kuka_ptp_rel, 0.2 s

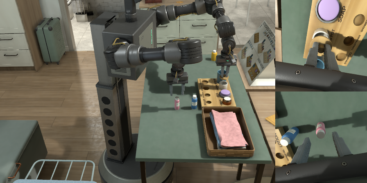R joints 104 8 -106 136 -70 0 -76, 333 -88 113, 0 0 -100, -92 -39 0, 51. L joints 105 18 -115 93 -69 14 92, 553 162 121, 0 0 -100, -95 -31 0, 15. Torso joints 727. Base. Camera 696 -1444 1081, -34 76 -56, 93 37 -6

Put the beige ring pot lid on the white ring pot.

L: PTP_REL {A1 -0.93, A2 -0.22, A3 -0.19, A4 -0.37, A5 0.43, A6 -0.76, A7 -0.07}
L: GRIP(10.2)
